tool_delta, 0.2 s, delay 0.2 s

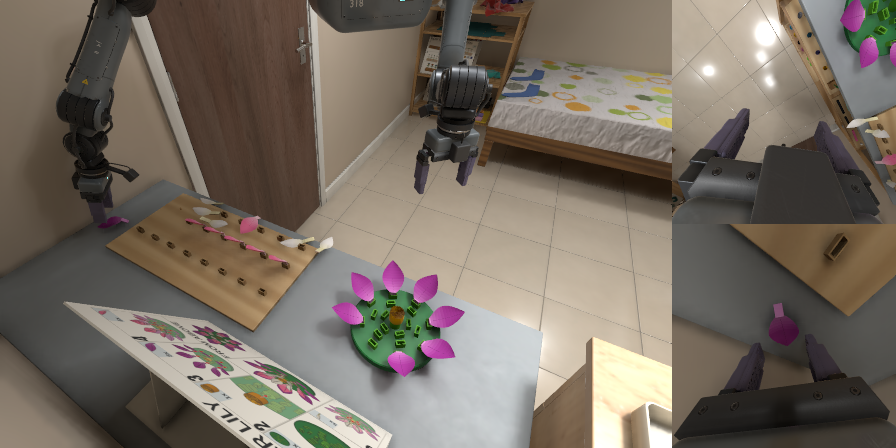R -646 570 693, -25 97 -7, 25 0 -97, 58. L 226 430 606, 0 100 0, -96 0 -27, 94. Base. Camera 1421, -1 67 74, 100 2 0

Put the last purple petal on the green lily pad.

R500501507500500499500 L500500500 B500500500
